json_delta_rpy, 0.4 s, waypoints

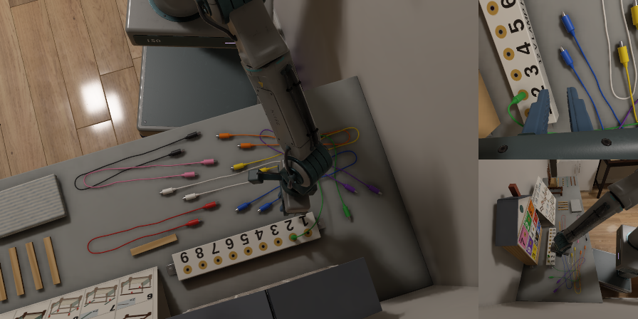R 560 254 94, 19 -12 -97, -98 -13 -17, 20. Camera 726 166 1309, -21 -1 -98, -3 100 -1

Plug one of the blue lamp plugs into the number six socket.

{"arm": {"position": {"x": -13.3, "y": -10.4, "z": 5.1}, "rotation": {"roll": -24.6, "pitch": 4.0, "yaw": 16.8}}}
